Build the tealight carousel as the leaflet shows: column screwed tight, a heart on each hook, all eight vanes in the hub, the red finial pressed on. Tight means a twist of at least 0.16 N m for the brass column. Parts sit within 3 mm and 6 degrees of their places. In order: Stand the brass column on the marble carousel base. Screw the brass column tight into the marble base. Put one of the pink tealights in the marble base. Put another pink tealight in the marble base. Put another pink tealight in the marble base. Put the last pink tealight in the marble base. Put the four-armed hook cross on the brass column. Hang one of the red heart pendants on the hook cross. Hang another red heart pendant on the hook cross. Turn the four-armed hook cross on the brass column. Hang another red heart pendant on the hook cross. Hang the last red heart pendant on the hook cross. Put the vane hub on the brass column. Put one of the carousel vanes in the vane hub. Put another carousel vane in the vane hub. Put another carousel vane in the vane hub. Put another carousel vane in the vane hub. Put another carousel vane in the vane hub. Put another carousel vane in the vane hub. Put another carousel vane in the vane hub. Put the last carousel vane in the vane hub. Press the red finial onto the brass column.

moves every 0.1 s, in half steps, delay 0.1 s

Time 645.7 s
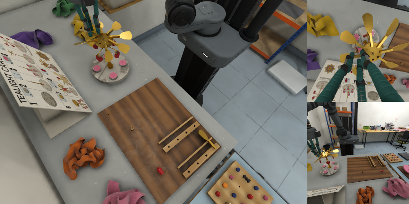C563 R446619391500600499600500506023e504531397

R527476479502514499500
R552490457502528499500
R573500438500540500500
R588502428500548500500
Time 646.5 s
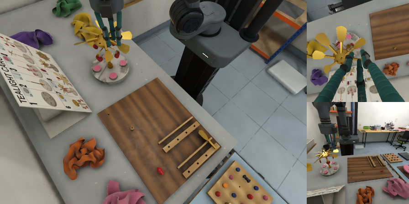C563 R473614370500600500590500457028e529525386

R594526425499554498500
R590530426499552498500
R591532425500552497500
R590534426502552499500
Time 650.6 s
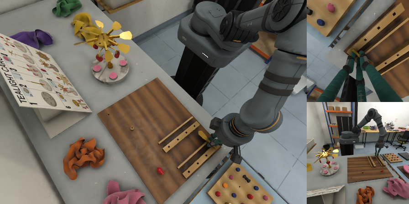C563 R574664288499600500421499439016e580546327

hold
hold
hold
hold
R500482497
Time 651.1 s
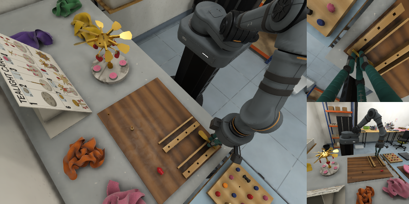C563 R574664288499600500421499439014e580546327

R497464500500498500500
R485458510500492500500
R467462523500484500500
R442462540502472499500
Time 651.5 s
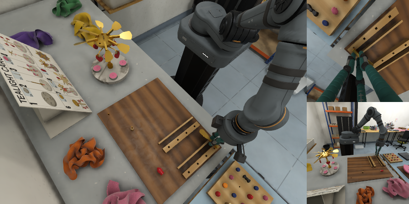C563 R573658288499600499423498437014e580543331

R421460556502464499500
R411456565503458500500
R409456566503456500500
R411456565503456500500
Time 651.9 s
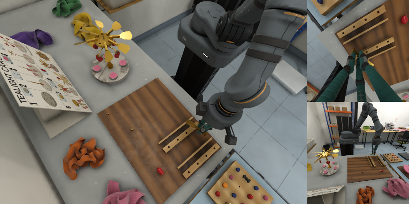C563 R557649299499600499442498419014e571534342

R408456565503454500500e464476556
R406456566504454502500
R409456566503456503500
R408456565501456502500
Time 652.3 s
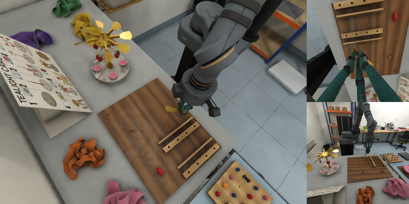C563 R537639314499600499473499404014e562528355

R408454565503456500500
R407454563503456500500
R407456563503456500500
R406454566503454500500
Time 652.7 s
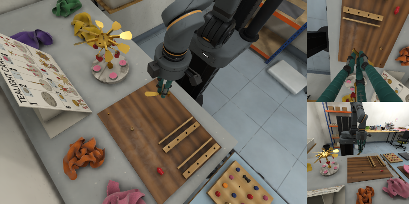C563 R516629328499600499507499400014e554526366

R407454563503454500500
R407458563503456500500
R405460565501456502500
R404466566500454500500
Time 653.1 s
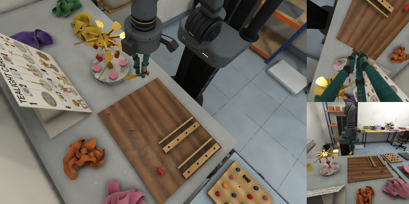C563 R496618342499600500540500408014e544525373

R401472569500454500500
R401482569500454500500
R399488570501454502500
R405494565501458502500
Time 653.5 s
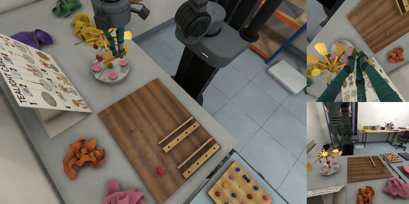C563 R474612358500600499569500428014e528526380

R413500558500462503500
R429508549500468503500
R448514538500476503500
R470520521500486503500
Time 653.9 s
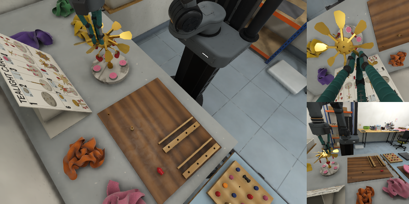C563 R455612371500600500587500451014e513529386

R490524506
R497516500
hold
hold
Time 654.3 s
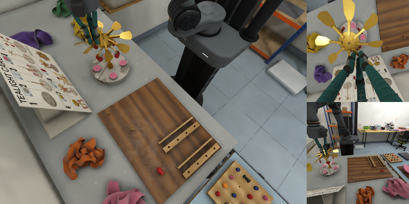C563 R451616374499600499590501456014e509530387

hold
R500502500
R500502500500502497500
R498504501499504498500
R498508501
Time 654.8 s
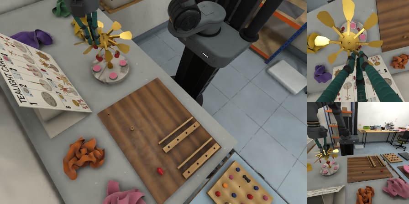C563 R451617374500600500590500456014e508530387

R500510500
R502510499
R500510500
R500510500
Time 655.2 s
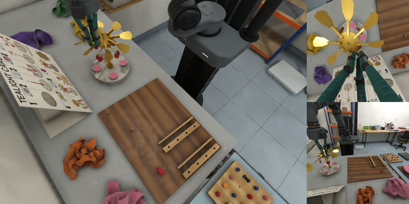C563 R451619374500600499589500455014e508531387

R500510500
R500512500
R500508500
hold
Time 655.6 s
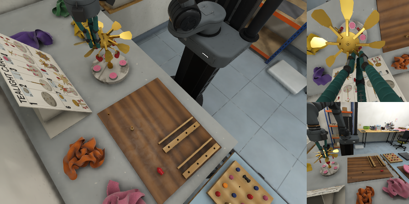C563 R451621373500600499589500455014e507531386

R500500500
hold
hold
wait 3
R500500500500500500510
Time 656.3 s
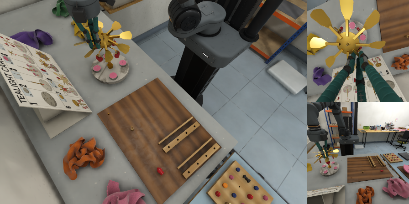C563 R451621374500600499589500455014e507531386

R500500500500500500508
hold
hold
R500496500
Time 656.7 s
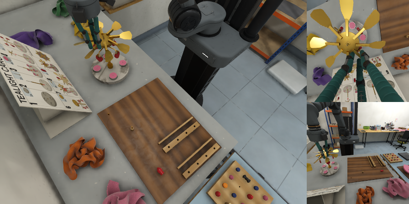C563 R451621374500600499589500455022e507531386

R500478500
R502460499500500500510
R506462492
R514474477502496499500
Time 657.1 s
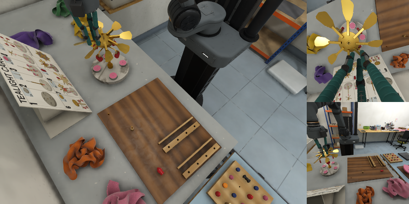C563 R451615373499600499589500455024e509530387

R529488448499492498500
R543498425499488498500
R556504409497486497500
R560508402497486497500
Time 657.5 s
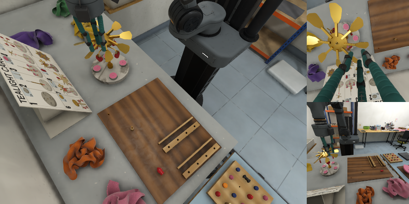C563 R459613361500600498592499461032e513529383

R560516402497484497500
R559524403496484498500
R557534405495484497500
R554542407495484497500
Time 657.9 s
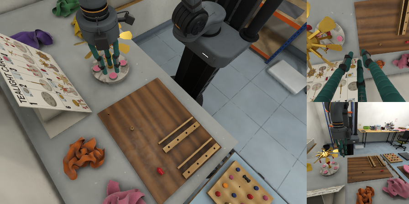C563 R474619336503600496596496474032e520530371

R554546407496486498500
R554546407496486498500
R554546407494484500500
R553546408494484500500
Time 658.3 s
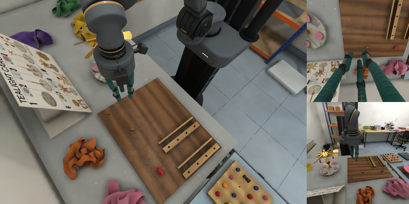C563 R485628318505600494599494484032e521532362

R554546410493486498500
R553546408493486498500
R553546408494484500500
R553548406494484500500
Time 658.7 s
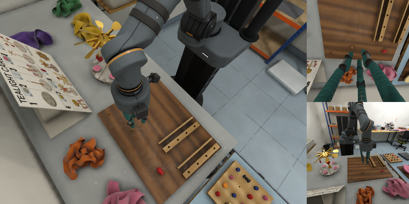C563 R498640295507599492600492497032e524540344

R554548404494484500500
R553546406494486500500
R550546408492486499500
R547544414492486499500
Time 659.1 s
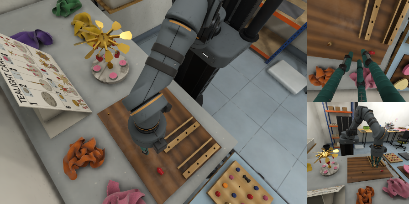C563 R509649277509599491599492507032e527547333

R539542429494488500500
R529540448494492500500
R513534470
R502526487
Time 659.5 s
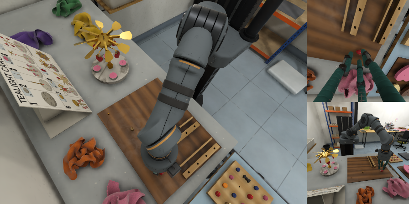C563 R518660263511599488598491516032e531560321

R499514496
hold
hold
hold
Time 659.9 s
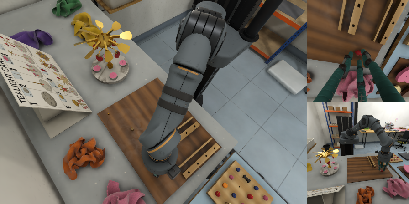C563 R518661263511599487598491516032e531561320

hold
hold
R500502500500498500500
R502514499500496500500
R502528496500496500500
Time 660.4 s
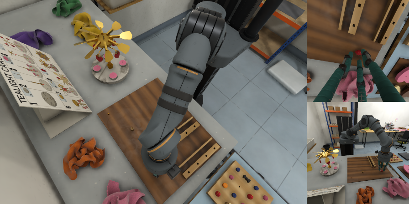C563 R518662263511599487598492517033e530560320

R502532496
R503528497
R502514499
hold
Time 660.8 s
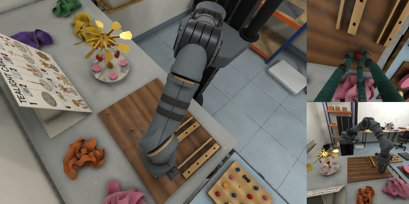C563 R518668262511599488598491518032e530564318

hold
R500500500500500500481
hold
hold
hold
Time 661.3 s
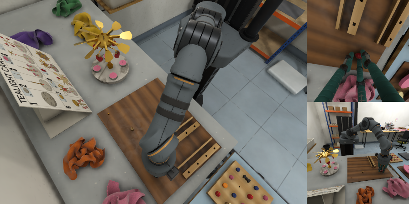C563 R518668262511599488598491518024e530565318

hold
hold
hold
hold
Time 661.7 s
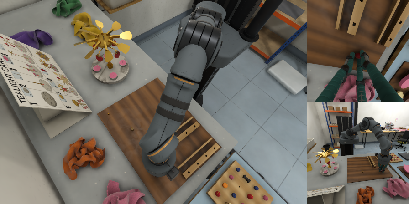C563 R518668262511599488598491518022e530565318

R497484508497506500500
R490466519496518498500
R477456547490542495500
R467454572485564489500e492414573
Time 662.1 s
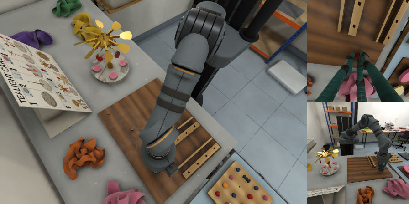C563 R517663265510598483599491508022e530560321

R459450587480578483500
R458448595480582477500
R457448599479582470500
R455448598478580466500
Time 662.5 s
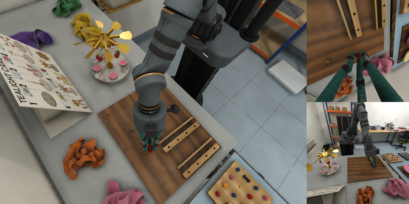C563 R507652284506592462585475453022e527541341

R457448596477578462500
R458448595475576456500
R456446592473574452500
R454446591472570450500
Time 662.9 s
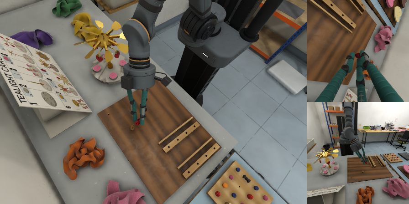C563 R496638308502580440525441423022e523530369

R456446592470568444500e475490583
R454444591468564440500e474498573
R456444589469558437500e469506567
R454442593468556433500e464512569
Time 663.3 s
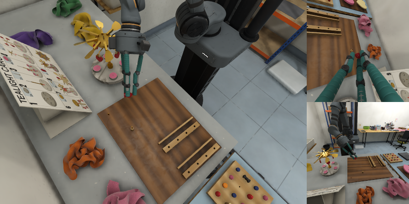C563 R487627327499566425468429438022e520528382

R453442595466552428500e457518572
R454446596467546426500e447522582
R451452599464542423500
R449460603463538421500
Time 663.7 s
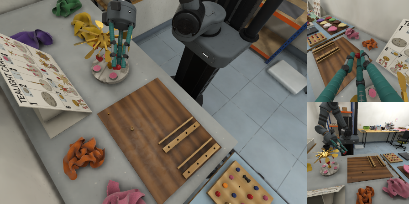C563 R476615348497547412416451477022e512531398

R449472606464532420500
R451480607463528418500
R451488605464524420500
R454494596467518426500
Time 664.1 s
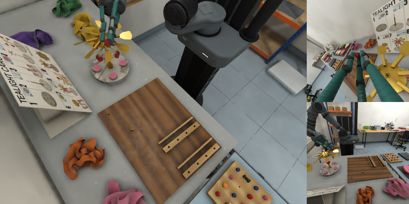C563 R465609371495524403400507506022e497539422

R464502577474512440500
R475512556480508456500
R485520532489504475500
R493526514496502490500
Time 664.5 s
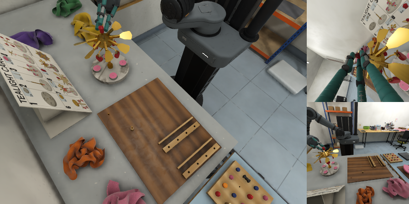C563 R458611387495508401413548509022e487551441

R498516501
hold
R502500499500500500500
hold
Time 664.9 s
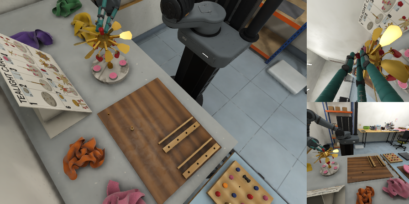C563 R458613388494508401414550509022e485555443

hold
hold
hold
R502502499503500500500
R503506497506500500500
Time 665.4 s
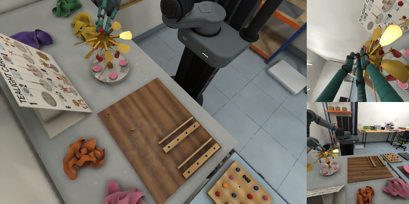C563 R458613388494508400414550509022e485555444

R502508496504500499500
R500510497
R498512501
R500510503
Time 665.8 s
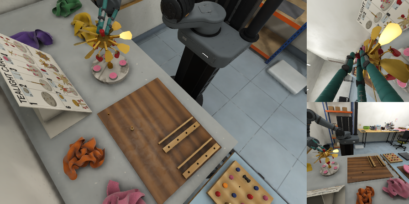C563 R458615387494510401414550510022e485555443

R500500500
hold
hold
hold
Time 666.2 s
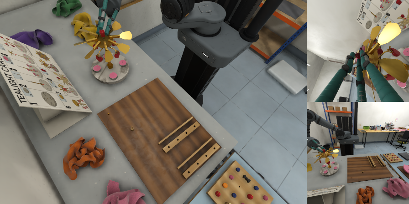C563 R458615387494510401414550510022e485555443

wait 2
R498500501
R500498503
R500496503
hold
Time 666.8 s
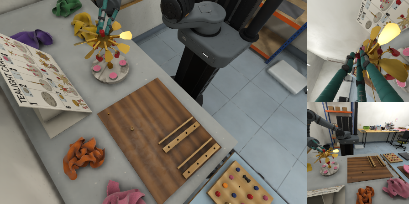C563 R458615387494510401414550510022e485555443

hold
R500504500
R500506500
R500508500
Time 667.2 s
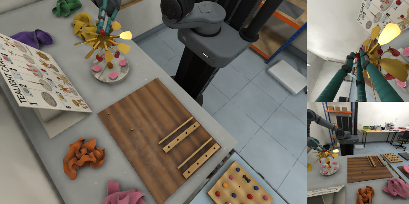C563 R458615387494510401414550510022e485555443

R500508500
R500508500
R502508499
hold
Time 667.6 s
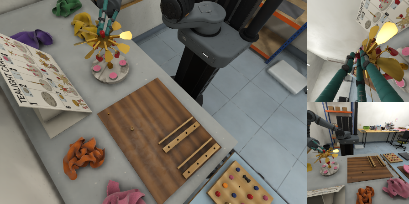C563 R458617387494510401414550510022e484556444

R500502500
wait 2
R500502500
R500506500
R500510500
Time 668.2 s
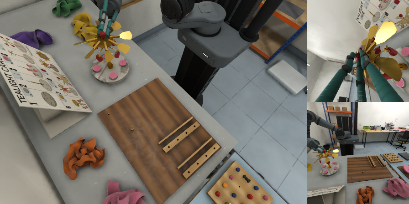C563 R458617387494510401414550510022e484557444

R500514500
R500518500
R502520499
R497502500502500499500
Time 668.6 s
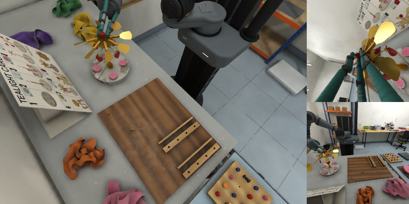C563 R458618387493507401414550510022e483559445

R500502500504498499500
hold
R500502500503500500500
hold
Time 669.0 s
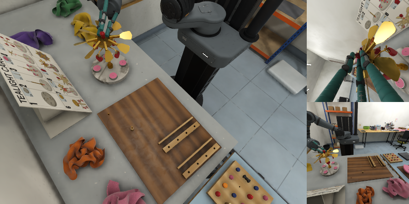C563 R458618387494508401414550509022e483558444

hold
R502498499504500499500
R502496499
hold
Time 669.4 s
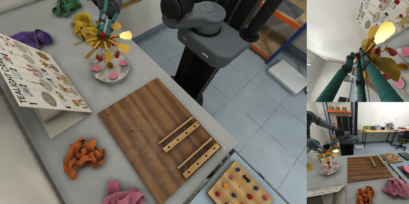C563 R458618387494510401414550510022e484557444

R501496502
hold
hold
R501500502500500500500
hold
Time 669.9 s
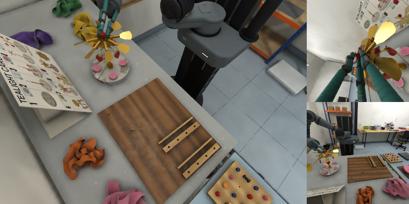C563 R458618387494511401414550511022e484556444

hold
hold
R500500500
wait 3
R500500500500500500510
R500500500500500500506
